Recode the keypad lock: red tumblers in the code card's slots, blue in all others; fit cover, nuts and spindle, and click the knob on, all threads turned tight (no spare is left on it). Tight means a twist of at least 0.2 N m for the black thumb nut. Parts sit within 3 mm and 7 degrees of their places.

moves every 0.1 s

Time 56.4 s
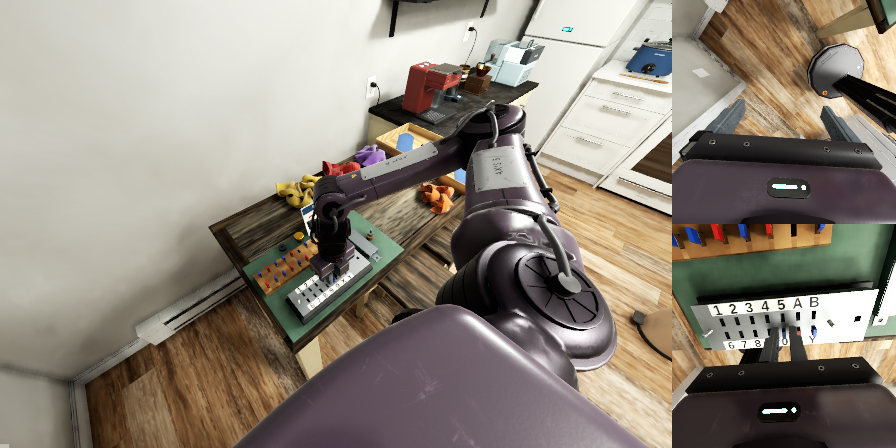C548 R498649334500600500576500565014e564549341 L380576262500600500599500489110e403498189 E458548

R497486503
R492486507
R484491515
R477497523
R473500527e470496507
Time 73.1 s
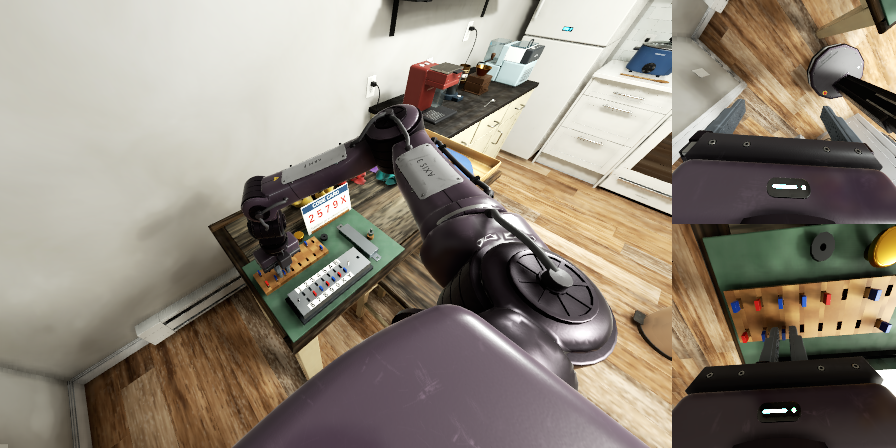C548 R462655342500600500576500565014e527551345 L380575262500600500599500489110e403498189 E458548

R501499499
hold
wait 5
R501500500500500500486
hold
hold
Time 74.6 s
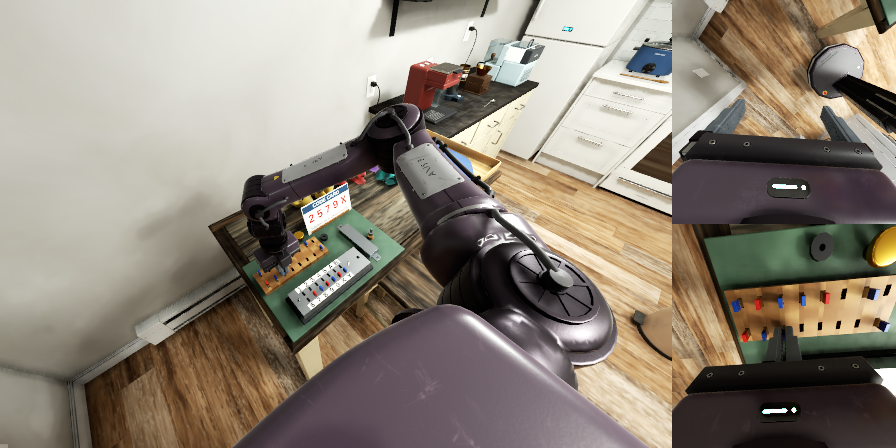C548 R462654342500600500576500565004e528550345 L380575262500600500599500489110e403498189 E458548

R502480499
R503472498
R508471491
R515474483e512486500
R523482475
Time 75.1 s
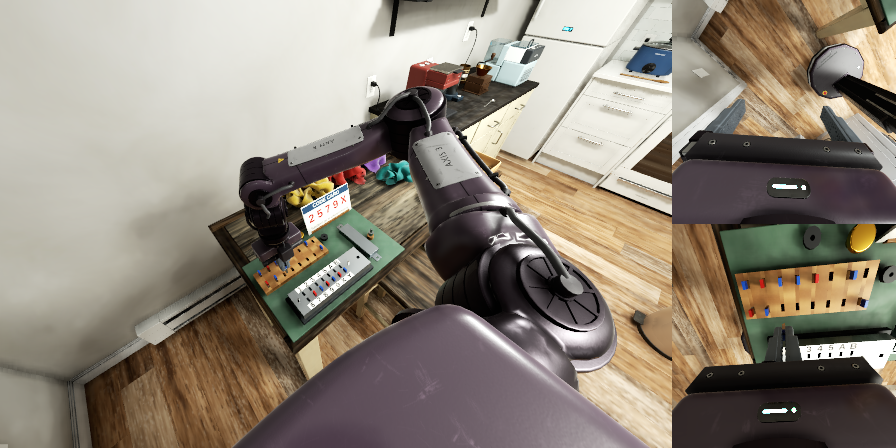C548 R466640337500600500576500565004e533544345 L380575262500600500599500489110e403497189 E458548

R529491468
R532499465
R530502466
R524507473e510503500
R516513483
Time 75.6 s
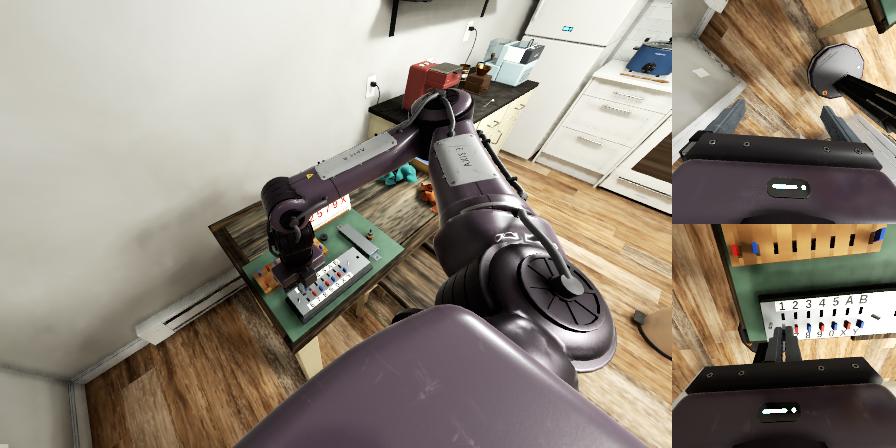C548 R480642321500600500576500565004e543545346 L380575262500600500599500489110e403498190 E458548

R508515490
R503514496
R501509499
R501504499
hold
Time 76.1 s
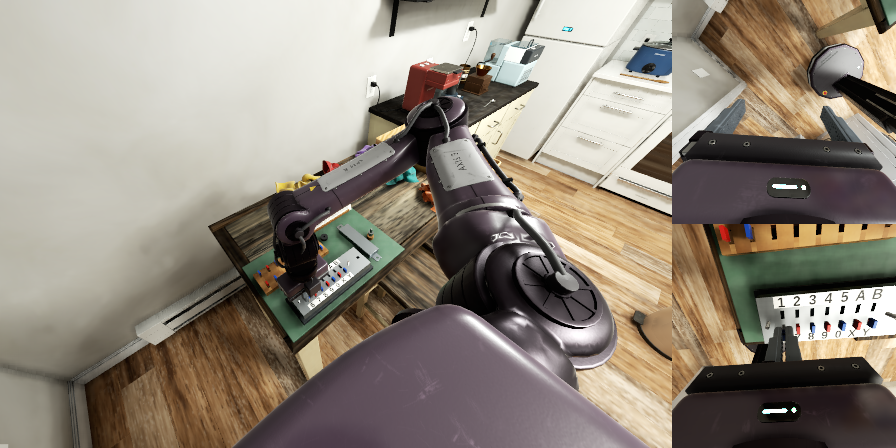C548 R482647319500600500576500565004e544548346 L380575262500600500599500489110e403498189 E458548

hold
hold
R501506499
R501512499500500500510
R501509500
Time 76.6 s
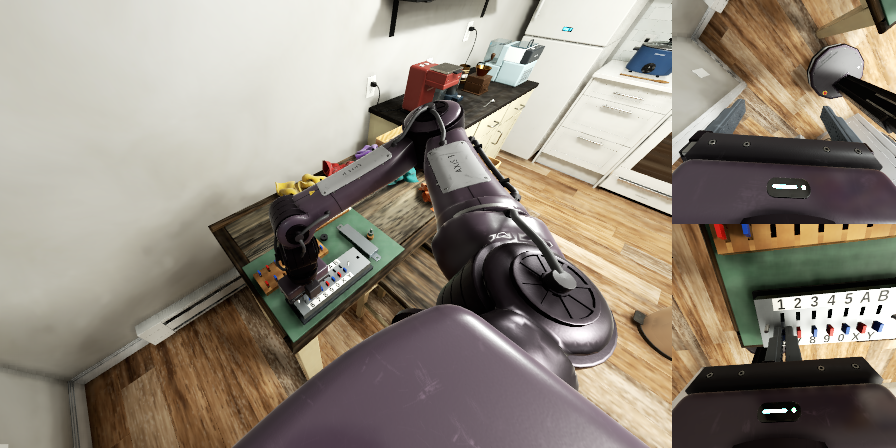C548 R482650320500600500576500565004e543549346 L380575262500600500599500489110e403498189 E458548

hold
hold
hold
hold
R501498499
R501493499
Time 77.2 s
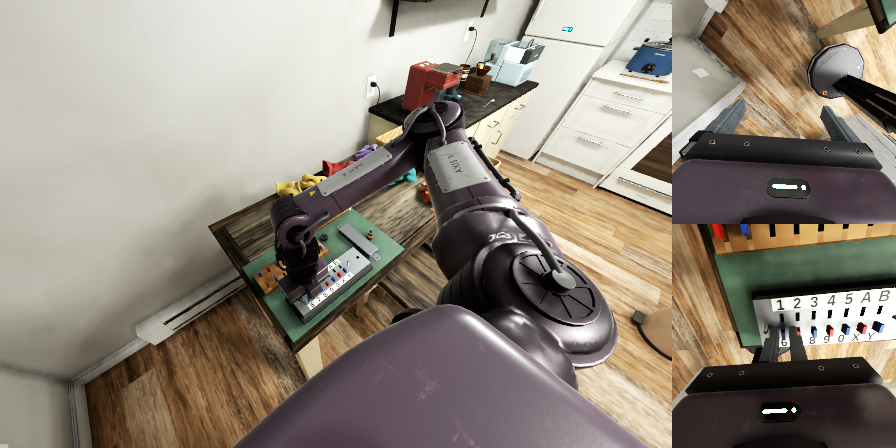C548 R482650320500600500576500565014e543549346 L380575262500600500599500489110e403498189 E458548

R500488500
R496486502
R491487506
R481492513e484493500
R472497519
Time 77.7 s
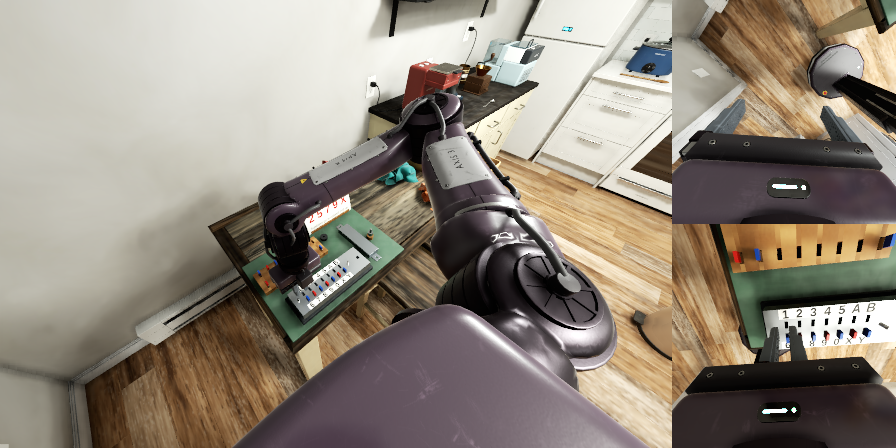C548 R475645324500600500576500565014e541546346 L380575262500600500599500489110e403498190 E458548

R467499522
R467501523
R468505523
R472510520e471503496
R481516513
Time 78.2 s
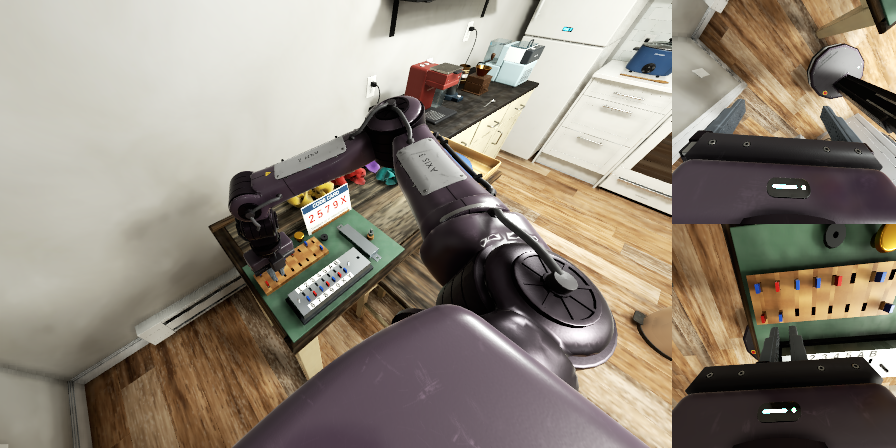C548 R459648336500600500576500565014e526547345 L380575262500600500599500489110e403498189 E458548

R490520508
R497518503
R500513500
R501506499
hold
